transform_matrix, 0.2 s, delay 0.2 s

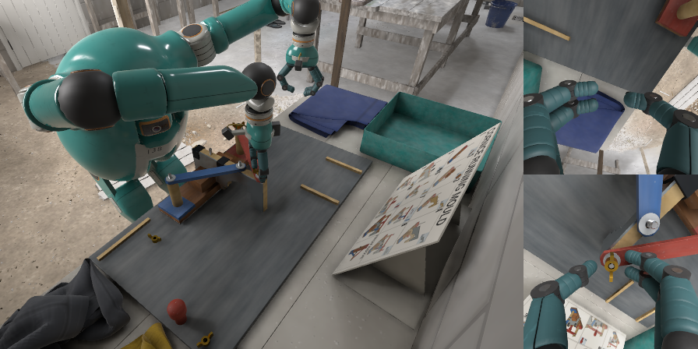R 504 5 152, 0 0 -100, -72 70 0, 34, tips 0 -26 145, 12 25 147, -12 26 147. L 428 305 204, 0 -1 -100, -94 -35 1, 28, tips 0 24 129, 12 -22 131, -12 -22 131. Base. Camera 871 -473 686, -45 59 -67, 81 59 -2
right matrix: -0.698 -0.716 0.002 0.504 -0.716 0.698 -0.002 0.005 0.000 -0.003 -1.000 0.152; gripper: 0.034; thumb: 0.000 -0.026 0.145; index: 0.012 0.025 0.147; middle: -0.012 0.026 0.147
left matrix: 0.347 -0.938 -0.002 0.428 -0.938 -0.347 -0.014 0.305 0.012 0.007 -1.000 0.204; gripper: 0.028; thumb: 0.000 0.024 0.129; index: 0.012 -0.022 0.131; middle: -0.012 -0.022 0.131
base: 0.000 0.000 0.000

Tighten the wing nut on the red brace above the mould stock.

right matrix: -0.698 -0.716 0.002 0.471 -0.716 0.698 -0.002 0.008 0.000 -0.003 -1.000 0.160; gripper: 0.035; thumb: 0.000 -0.026 0.146; index: 0.012 0.026 0.147; middle: -0.012 0.025 0.147
left matrix: 0.348 -0.938 -0.002 0.428 -0.938 -0.347 -0.014 0.305 0.012 0.007 -1.000 0.204; gripper: 0.029; thumb: 0.000 0.023 0.129
